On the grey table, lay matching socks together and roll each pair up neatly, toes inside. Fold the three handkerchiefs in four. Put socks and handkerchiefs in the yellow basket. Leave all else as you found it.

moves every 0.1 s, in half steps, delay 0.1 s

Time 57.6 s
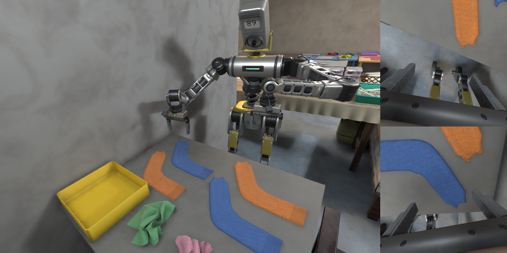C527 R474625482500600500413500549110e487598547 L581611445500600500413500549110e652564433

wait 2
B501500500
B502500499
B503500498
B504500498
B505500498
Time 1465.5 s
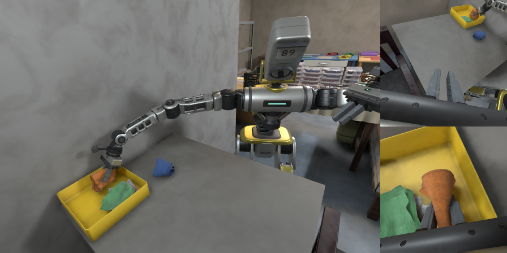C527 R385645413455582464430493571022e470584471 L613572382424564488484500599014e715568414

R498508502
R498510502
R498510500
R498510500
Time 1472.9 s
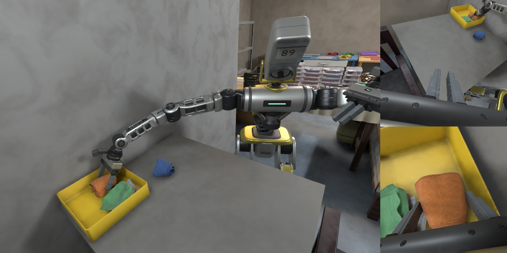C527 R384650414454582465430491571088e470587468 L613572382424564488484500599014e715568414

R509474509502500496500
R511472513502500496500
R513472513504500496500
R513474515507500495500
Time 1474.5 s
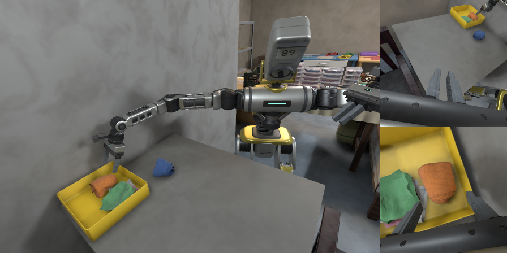C527 R392634423464590476429490570088e469580481 L613572382424564488484500599014e715568414

R504504502512498499500
R509506507522496500493e500490478 Le500500500
R513508511532496501500
R513508511536496500493
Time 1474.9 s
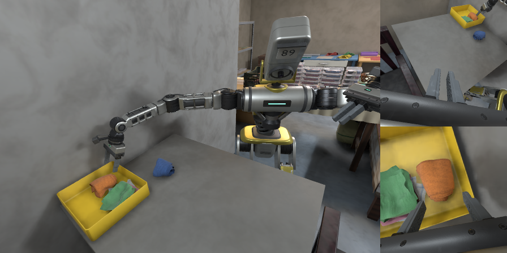C527 R393635424464592484428484568074e469579478 L613572382424564488484500599014e715568414

R513510511536496500500
R509506509528498501493
R505502509518500500500
R502502504508500499493
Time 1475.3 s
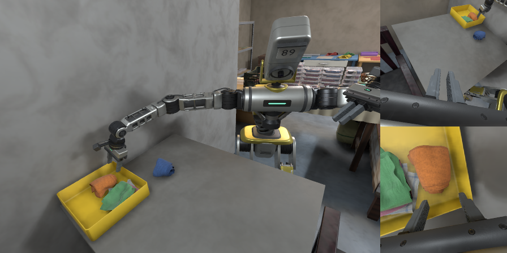C527 R396636426464593506427468560060e469578471 L613572382424564487484500599014e715568414

hold
R502500500500500500493
hold
R500498500500500500493
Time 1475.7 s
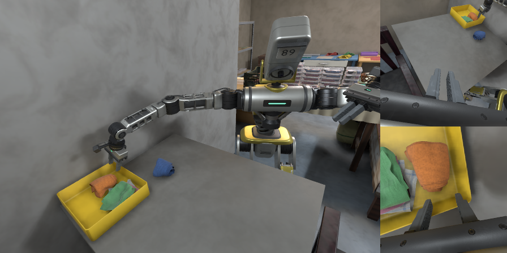C527 R396637427464593509426466558046e469578470 L613572382424564488484500599014e715568414

hold
R500500498500500500493
hold
R500500500500500500493
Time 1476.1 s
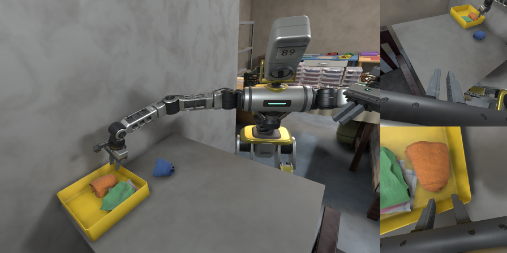C527 R396636427464593509426466558032e469578470 L613572382424564488484500599014e715568414

hold
R500500500500500500495
R500504500
R500506500
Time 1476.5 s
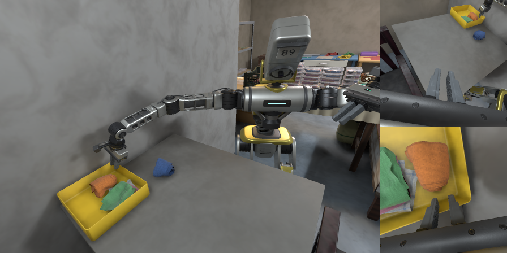C527 R396636427464593509426466558020e470578470 L613572382424564488484500599014e715568414

R502510500500500498500
R502512500502500498500
R502512500502502498500
R502510502502502498500
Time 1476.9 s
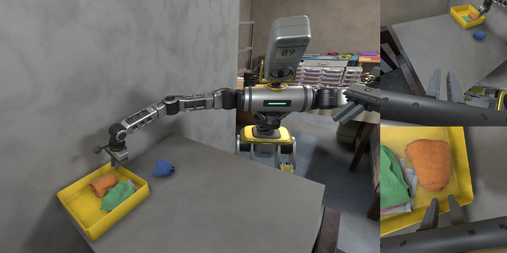C527 R397638427465593510426466558020e470579469 L613572382424564488484500599014e715568414

R500510502502500498500
R500512500502500498500
R502512500502502498500
R502512500502502498500
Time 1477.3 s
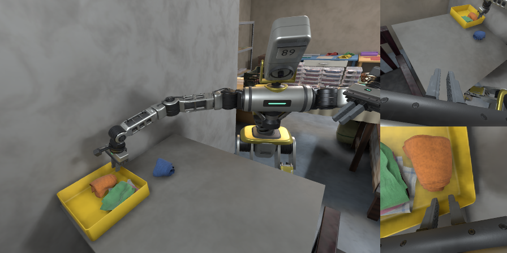C527 R397640427466593511426466558020e470580467 L613572382424564488484500599014e715568414

R500512500502502498500
R500512500502500498500
R500512500502500498500
R500510500
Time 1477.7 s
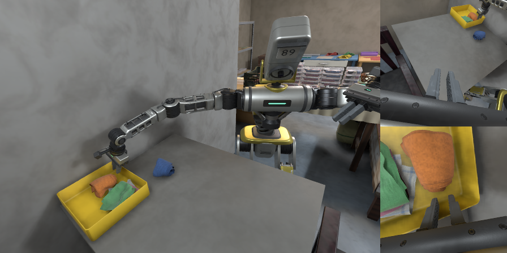C527 R397643427468594514426466558020e470581465 L613572382424564488484500599014e715568414

R500512500
R500512500
R500512500
R500512500
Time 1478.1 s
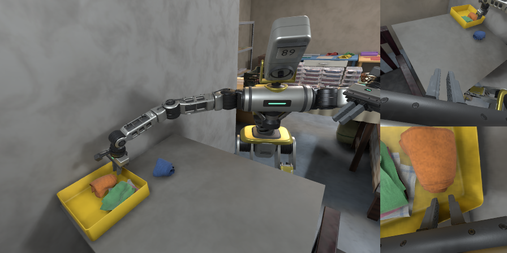C527 R397646427468594514426466558020e470582463 L613572382424564488484500599014e715568414

R500512500
R500510500
R500510500
R500512500502500498500
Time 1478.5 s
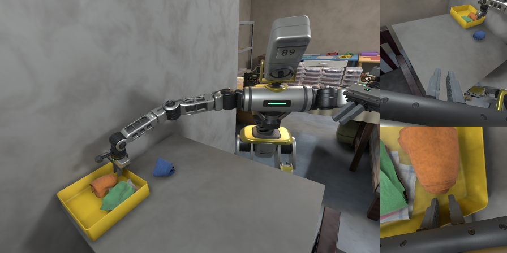C527 R397648427468594514426466558020e471583463 L613572382424564488484500599014e715568414

R500512500
R500510500500500500500
R498506500498500504500
R496502498493498505500
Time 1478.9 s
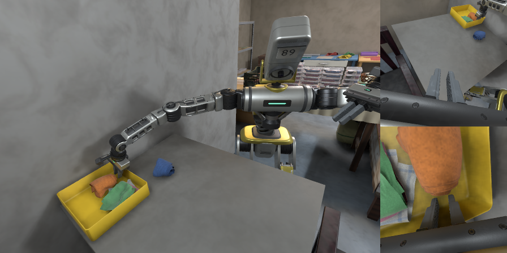C527 R397651427469594515426466558020e471584461 L613572382424564488484500599014e715568414

R493500493491496507500
R491500491491496509500
R491500489493496507500
R491498489493496505500
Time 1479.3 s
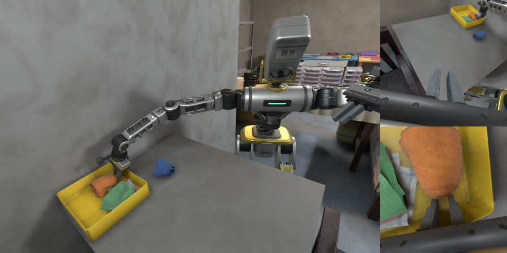C527 R396651426463593509427465558020e470584465 L613572382424564488484500599014e715568414

R491498489493496505500
R491500491495498506500
R491500491496498504500
R491500489496498504500
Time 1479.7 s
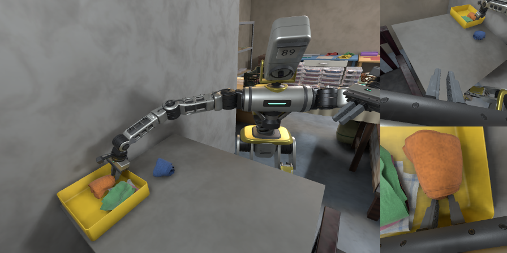C527 R394651424459591504427465558020e470584466 L613572382424564488484500599014e715568414

R491500489496498504500
R491500489496498504500
R491500491496498504500
R494500495498498504500
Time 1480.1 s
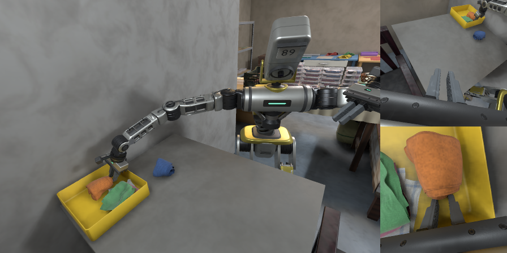C527 R392651422457590501427465558020e470584465 L613572382424564488484500599014e715568414

R498500498
hold
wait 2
R498500500
R496500498498500500500
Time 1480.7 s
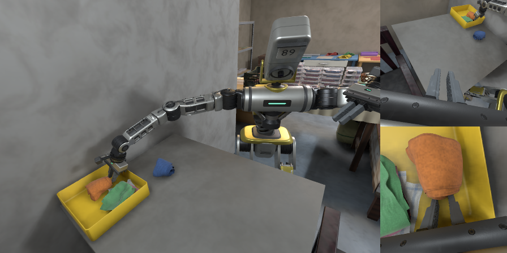C527 R391651421456590499427464558020e470584465 L613572382424564488484500599014e715568414

R496500496496498502500
R493498493496498504500
R491498493494498503500
R491500491494498503500
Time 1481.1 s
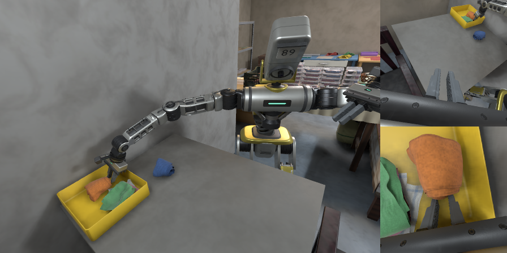C527 R390651420455589497427464558020e470585465 L613572382424564488484500599014e715568414

R489500493493498505500
R491500491493496505500
R491500489494496503500
R491500489494498503500
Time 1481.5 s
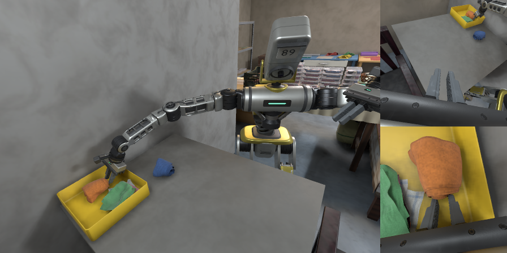C527 R388651418452587492427465558020e470585465 L613572382424564488484500599014e715568414

R489500489494498503500
R489500491494498503500
R491500491493498505500
R491498491493496505500
